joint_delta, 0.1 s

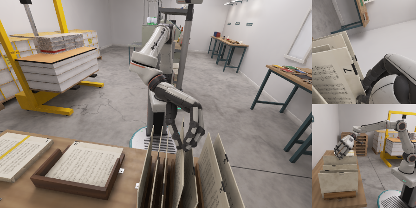R joints 21 24 81 -102 -65 64, 790 -100 288, 64 -8 -77, 27 96 12, 0, tips 22 58 176, 30 76 178, 7 78 178, -18 72 173, -39 75 155. Torso joints 453. Camera 1087 -243 616, -85 15 -51, 14 99 5

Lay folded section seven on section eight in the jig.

R500492435476453590500t503529487i498484493m500490496r500500500l500500500
